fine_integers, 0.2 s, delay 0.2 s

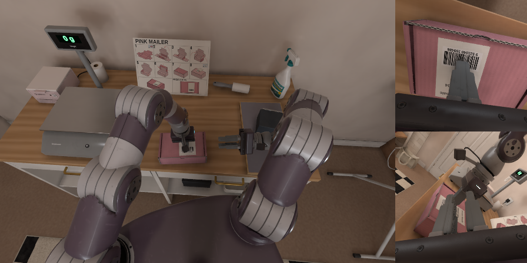R 378 -222 1005, 25 97 -6, 58 -10 81, 18. L 458 -91 905, -1 -9 -100, 24 97 -9, 0. Base. Camera 37 -26 1674, 52 -15 -84, -27 -96 0
37786,-22157,100514,-9028,-19132,-19663,1836,45759,-9073,90537,-3816,-31124,1491,0,0,0,0

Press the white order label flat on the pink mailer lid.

37882,-22218,100457,-9036,-19119,-19661,1836,45423,-9079,91048,-3806,-31119,1470,0,1,-9,-1
